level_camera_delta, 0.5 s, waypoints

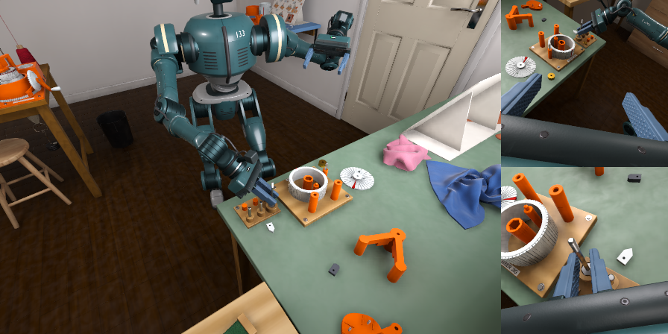R 43 514 464, 73 64 -24, -31 0 -95, 15. L 237 308 871, -43 51 -75, -87 -2 49, 110. Base. Camera 570, -2 65 76, 100 3 0

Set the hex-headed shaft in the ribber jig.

R501499500500501500485 L500500500
